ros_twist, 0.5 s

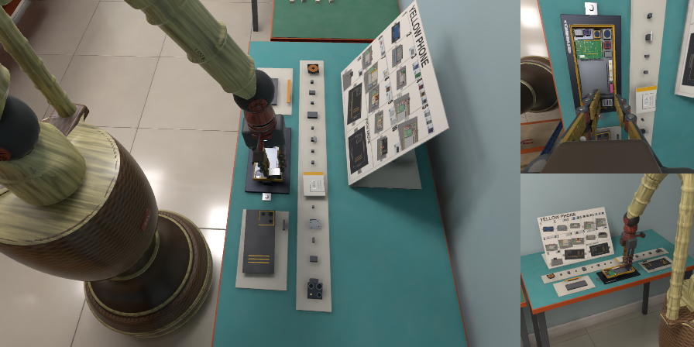R 529 171 59, 14 2 -99, 98 12 14, 29. Base. Camera 612 -294 835, -13 49 -86, 98 19 -3

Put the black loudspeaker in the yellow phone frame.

twist: {linear: {x: 0.002, y: 0.004, z: -0.013}, angular: {x: -0.20, y: 0.04, z: 0.00}}
gripper: {position: 0.023}
cmd_vel: {linear: {x: 0.000, y: 0.000}, angular: {z: 0.000}}
